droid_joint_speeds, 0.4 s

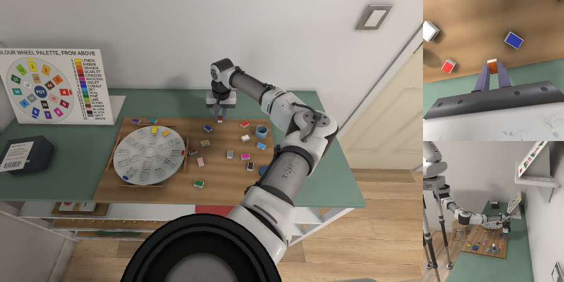R joints 51 84 -96 79 85 -82 -144, 826 -116 50, 1 0 -100, 13 99 0, 18. Torso joints 685. Base. Head -7 53. Camera 244 -9 668, 60 -7 -80, -12 -99 0

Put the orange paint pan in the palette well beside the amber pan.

[-0.01, 0.09, 0.06, 0.38, 0.06, -0.10, 1.04, 1.00, -0.005, 0.000, 0.000, 0.000, 0.00, 0.00]
